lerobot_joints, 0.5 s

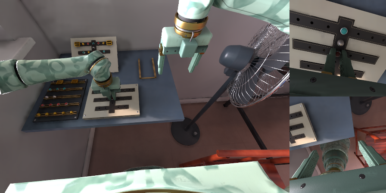R joints 104 35 -80 113 -124 125 35, 419 -127 243, 0 0 -100, 0 -100 0, 90. L joints 86 32 -98 99 -130 92 -138, 472 130 25, 1 -1 -100, 0 -100 1, 11. Torso joints 310. Base. Camera 145 -5 505, 56 -4 -83, -8 -100 0
{"right_j1.pos": 104.3, "right_j2.pos": 35.4, "right_j3.pos": -80.2, "right_j4.pos": 113.4, "right_j5.pos": -123.8, "right_j6.pos": 125.0, "right_j7.pos": 35.4, "right_grip.pos": 82, "left_j1.pos": 86.3, "left_j2.pos": 32.2, "left_j3.pos": -97.8, "left_j4.pos": 99.0, "left_j5.pos": -129.9, "left_j6.pos": 91.9, "left_j7.pos": -138.3, "left_grip.pos": 10, "t1.pos": 309.8, "forward.pos": 0.0, "left.pos": 0.0, "turn_left.pos": 0.0}

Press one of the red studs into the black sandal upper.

{"right_j1.pos": 104.5, "right_j2.pos": 35.4, "right_j3.pos": -80.1, "right_j4.pos": 113.4, "right_j5.pos": -123.7, "right_j6.pos": 125.1, "right_j7.pos": 35.5, "right_grip.pos": 82, "left_j1.pos": 86.5, "left_j2.pos": 32.7, "left_j3.pos": -97.8, "left_j4.pos": 99.8, "left_j5.pos": -129.8, "left_j6.pos": 91.8, "left_j7.pos": -137.9, "left_grip.pos": 24, "t1.pos": 308.7, "forward.pos": 0.1, "left.pos": 0.1, "turn_left.pos": 0.0}
